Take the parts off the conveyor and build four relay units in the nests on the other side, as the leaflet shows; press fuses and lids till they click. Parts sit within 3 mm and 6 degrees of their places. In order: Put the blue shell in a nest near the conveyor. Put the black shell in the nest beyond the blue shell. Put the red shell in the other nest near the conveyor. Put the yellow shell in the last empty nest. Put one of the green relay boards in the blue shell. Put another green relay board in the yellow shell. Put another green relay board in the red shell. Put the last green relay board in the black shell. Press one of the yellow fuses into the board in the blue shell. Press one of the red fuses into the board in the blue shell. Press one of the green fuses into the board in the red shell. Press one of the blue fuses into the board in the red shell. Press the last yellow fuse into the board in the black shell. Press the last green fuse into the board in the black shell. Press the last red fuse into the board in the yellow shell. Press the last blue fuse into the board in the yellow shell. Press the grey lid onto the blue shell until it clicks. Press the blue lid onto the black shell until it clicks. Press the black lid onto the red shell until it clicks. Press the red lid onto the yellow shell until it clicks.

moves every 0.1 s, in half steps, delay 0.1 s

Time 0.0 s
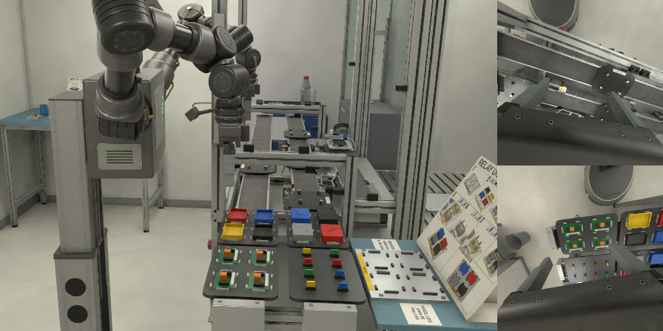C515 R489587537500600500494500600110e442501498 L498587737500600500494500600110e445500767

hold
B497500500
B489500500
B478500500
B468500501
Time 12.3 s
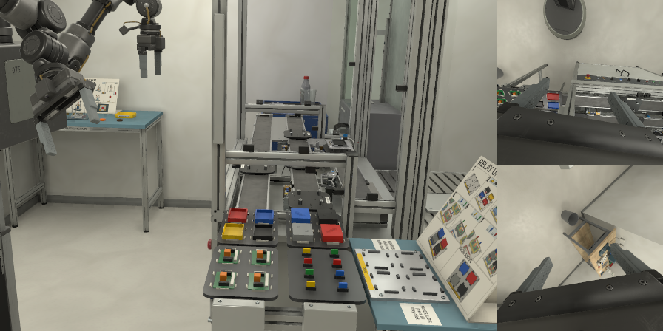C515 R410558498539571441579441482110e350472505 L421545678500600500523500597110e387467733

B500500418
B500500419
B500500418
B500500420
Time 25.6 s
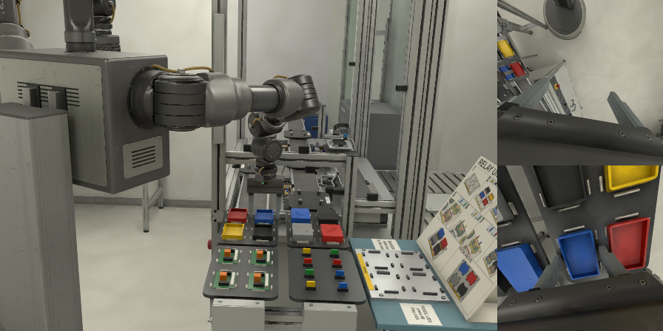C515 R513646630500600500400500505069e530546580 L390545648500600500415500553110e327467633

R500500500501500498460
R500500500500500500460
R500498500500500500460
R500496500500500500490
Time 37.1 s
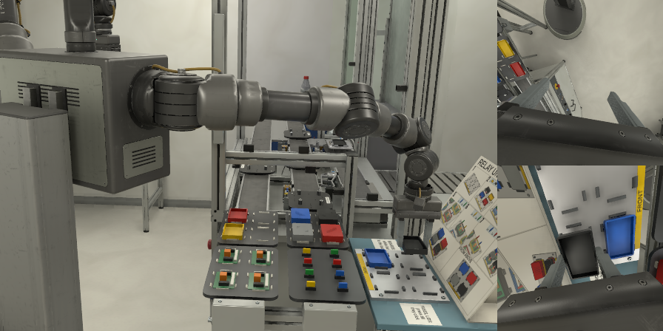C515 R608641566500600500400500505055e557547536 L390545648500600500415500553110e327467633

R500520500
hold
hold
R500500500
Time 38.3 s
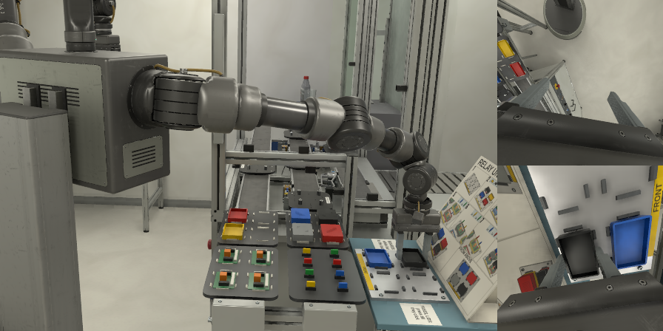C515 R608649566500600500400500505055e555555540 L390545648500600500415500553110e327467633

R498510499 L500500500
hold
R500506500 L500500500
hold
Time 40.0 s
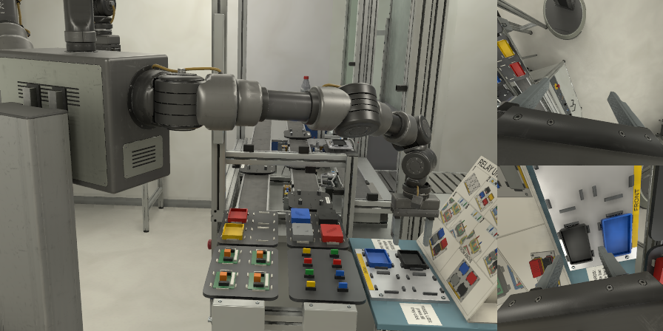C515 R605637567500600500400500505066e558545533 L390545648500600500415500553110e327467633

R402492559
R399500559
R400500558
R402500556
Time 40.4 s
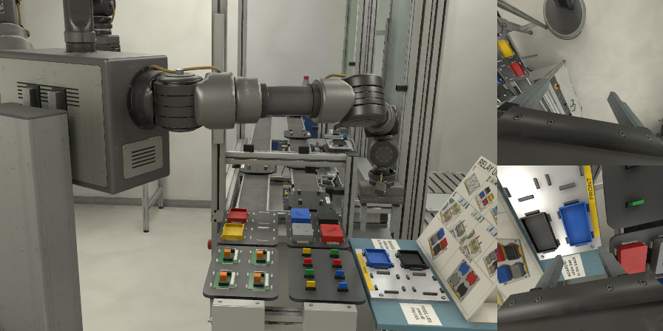C515 R584634579501600500400501505066e559540529 L390545648500600500415500553110e327467633

R400502555
R402502556
R402500559500500500503e487500554 L500500500
R403500557e483498558
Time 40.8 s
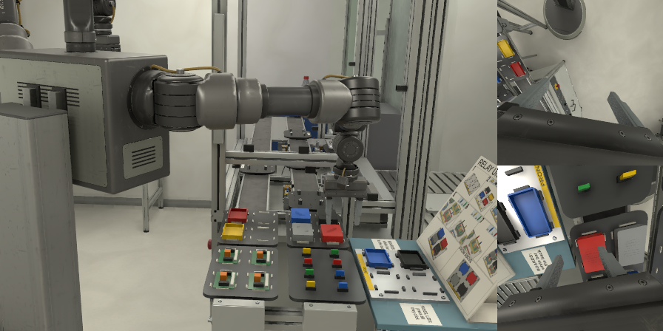C515 R563634591500600500400500505066e557542535 L390545648500600500415500553110e327467633

R402500559e478494565
R399500559e473490574
R400498558e467494571
R400498558e464500574
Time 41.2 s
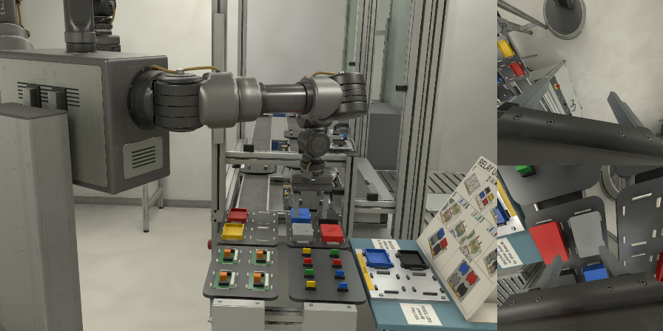C515 R542634603501600500400501505069e552540549 L390545648500600500415500553110e327467633

R400500555e460508573
R400498558e453496578
R402500556e445488579
R404500556e442492576
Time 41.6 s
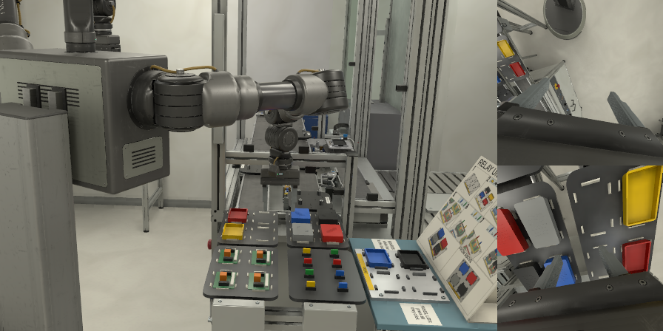C515 R521634615501600500400501505069e543540565 L390545648500600500415500553110e327467633

R406500554e440504570
R415502549e440510560 L498500499
R427504541e445506548
R449512530
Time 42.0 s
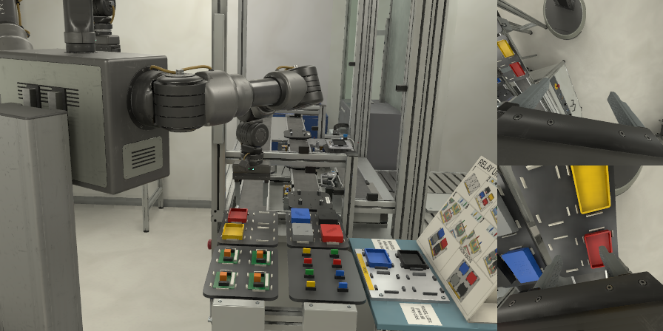C515 R501634627501600500400501505069e530540580 L389545648500600500415500553110e327467633

R466522519
R484522510
R496518502
R501510498
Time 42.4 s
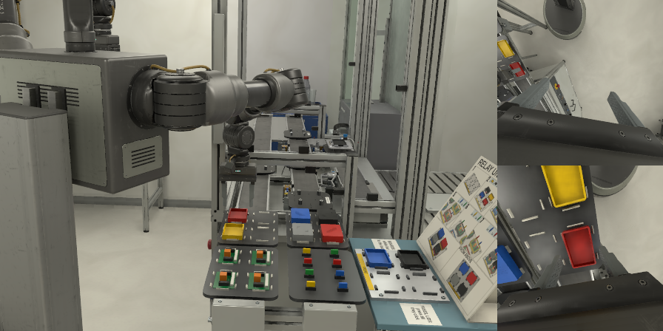C515 R493638632501600500400501505069e523543586 L389545648500600500415500553110e327467633

hold
R500500500
hold
hold
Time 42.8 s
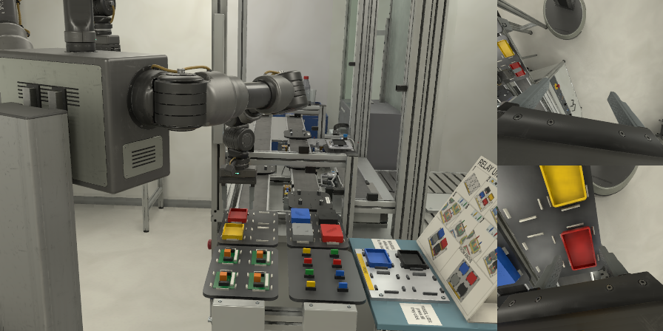C515 R493639632500600500400500505069e523544586 L389545648500600500415500553110e327467633

R500506500
R500514500
R500524500
R501530498
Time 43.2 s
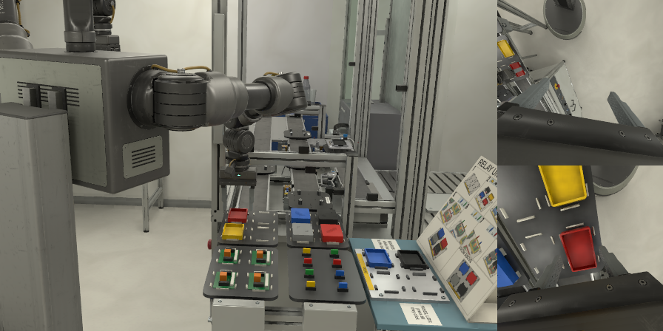C515 R493641632500600500400500505069e523545586 L390545648500600500415500553110e327467633

R501526498
R501516498
R500508500
R500504500 L501500498
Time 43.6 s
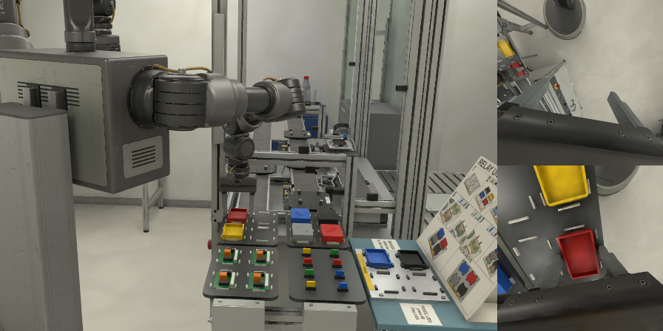C515 R493646632500600500400500505069e522549586 L390545648500600500415500553110e327467633

hold
R501500498500500500460
R501498498500500500460
R500498500500500500460
R499500502500500500460
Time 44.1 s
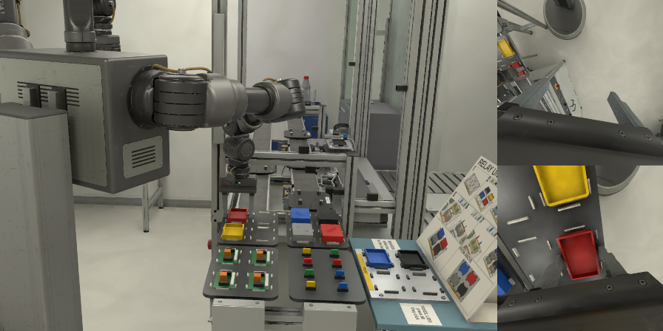C515 R493646631500600500400500505060e522549586 L390545648500600500415500553110e327467633

R500500500500500500490
R500500500500500500490
R500498500500500500490
R500490500
R500478500
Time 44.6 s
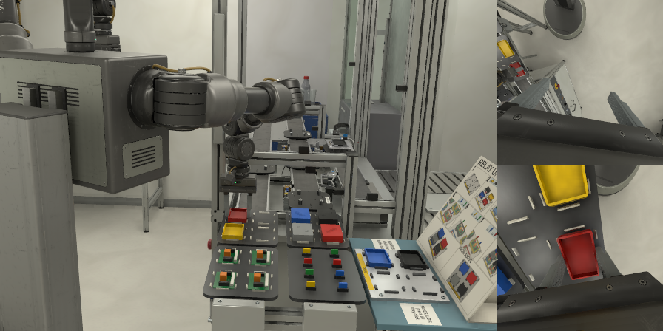C515 R493646632500600500400500505055e522549586 L390545648500600500415500553110e327467633

R500460500
R498450499
R500454500
R501470498
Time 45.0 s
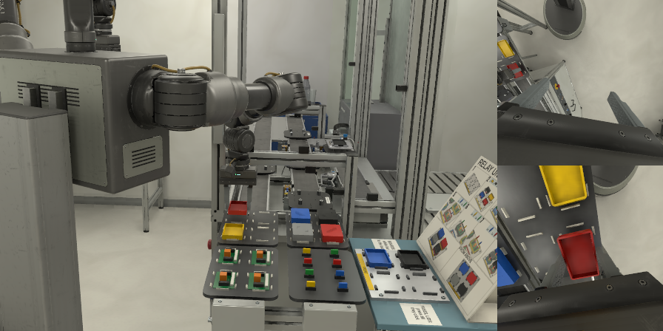C515 R493639632500600500400500505055e523544586 L390545648500600500415500553110e327467633

R500484500
hold
hold
hold
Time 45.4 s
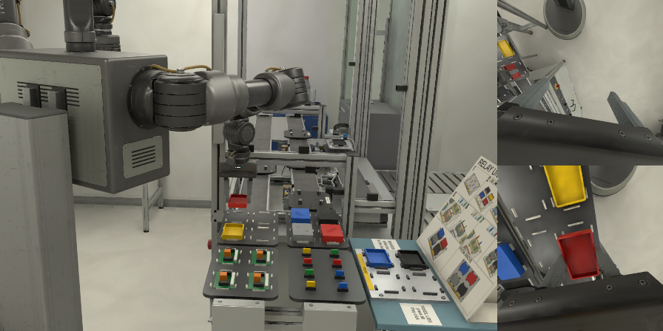C515 R493635632500600500400500505055e524542585 L390545648500600500415500553110e327467633

B500500496
B500500482
R503500497 B500500464
L506500499 B500500448
L510498498 B500500439
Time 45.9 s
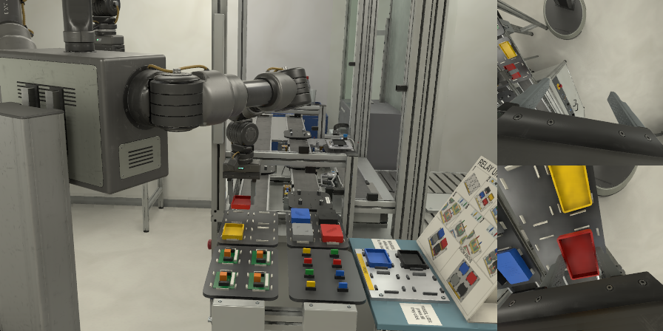C515 R497634627501600500401501510055e526542579 L395545649500600500418500558110e332467637

B500500439
R503500497 B500500447
B500500461
R493496502500500500500 B500500478
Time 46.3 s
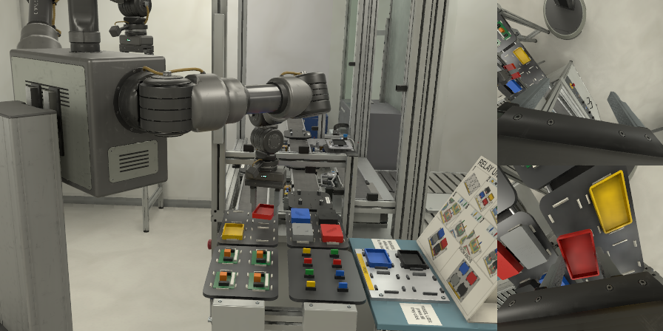C515 R514635608500600500404500527055e533542556 L418545648500600500429500571110e352467647

R493498505
R495500506 L493502505
R497500503e498494506
L500500500
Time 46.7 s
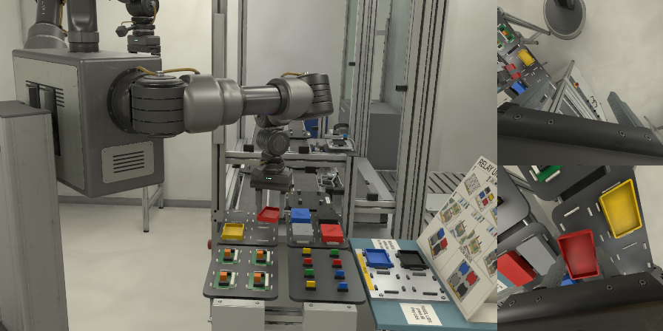C515 R516635604500600500405500531055e534542551 L421545647500600500432500574110e357467649

hold
hold
hold
hold
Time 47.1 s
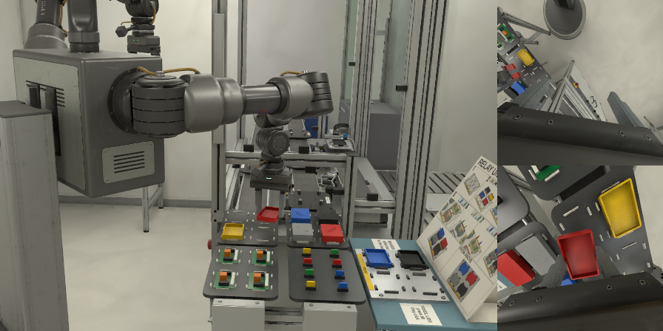C515 R516635604500600500405500531055e534541552 L421545647500600500432500573110e356467649

R500500500
R506500492
R518500481500498500500
R535498464500496500500
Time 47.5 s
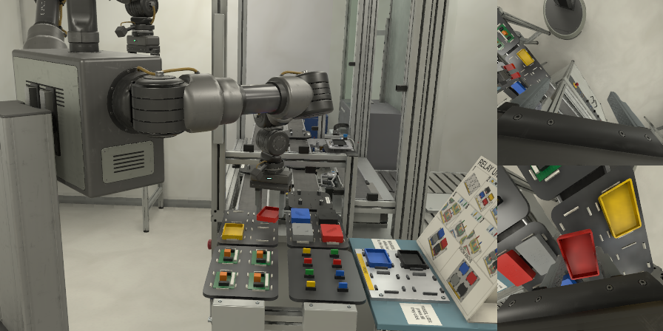C515 R517635603500600500405500531055e535541550 L421545648500600500432500573110e356467649

R551498448500494500500
R562500435500494500500
R571500427500492500500
R574498424500492500500e538488420
